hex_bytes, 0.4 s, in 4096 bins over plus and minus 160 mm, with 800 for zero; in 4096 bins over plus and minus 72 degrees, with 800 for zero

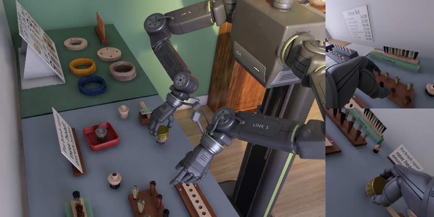R 44 785 893, 1 100 0, -84 1 -53, 44, tips 10 13 104, 18 69 105, 3 70 105, -11 62 103, -23 64 92. L 75 677 596, -52 84 16, 29 -1 96, 29, tips 13 -11 104, 13 -68 105, 5 -36 62, -9 -34 55, -18 -33 50. Base. Camera 1707, 3 60 80, 100 -6 0

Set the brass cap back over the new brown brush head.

80F8138017F780DA95A428147FA8097F980B80C8008008008037C27EB8008008007FF7FE800800800800A4C800800800800800800800800800800800800800800800800800800
